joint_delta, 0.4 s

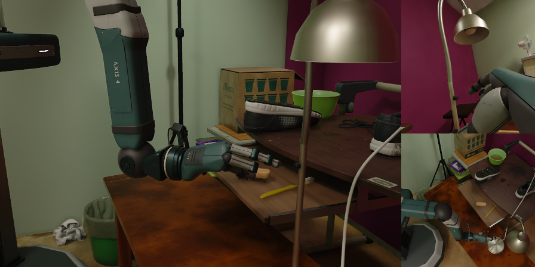R joints 3 83 93 -87 52, 701 -1 687, 84 43 -34, 55 -66 51, 54, tips 15 1 124, 16 95 125, 6 44 74. Torso joints 550. Camera 799 -620 915, -31 92 -25, 95 32 0

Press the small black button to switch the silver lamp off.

R540470614419499501t500500500i499498501m500500500
